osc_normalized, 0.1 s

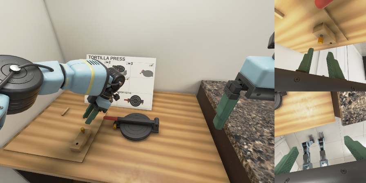R 393 -177 1131, 2 0 -100, -2 -100 0, 110. L 556 282 911, -45 51 -74, -77 -64 2, 33. Base. Head 8 34. Camera 207 13 1313, 82 12 -56, 15 -99 0

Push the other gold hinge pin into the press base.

[0.000, 0.000, 0.000, 0.000, 0.000, 0.000, -1.00, -0.003, 0.009, -0.011, 0.004, 0.002, 0.008, 0.41, 0.000, 0.000, 0.000, 0.000, 0.000]
